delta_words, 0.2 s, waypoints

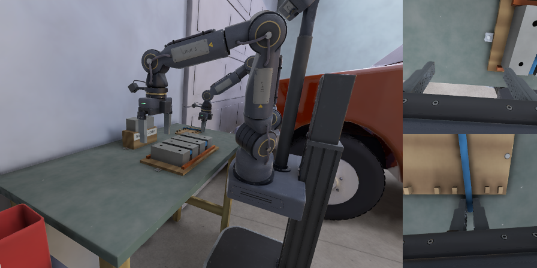R 34 323 1256, -6 100 3, 36 -1 93, 9. L -135 189 630, 1 100 1, 44 -1 90, 110. Base. Camera 1167, 2 27 96, 100 -7 0

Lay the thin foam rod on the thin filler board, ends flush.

R right 0 tipaway 0 close 1 L down 5 tipaway 0 B500500500
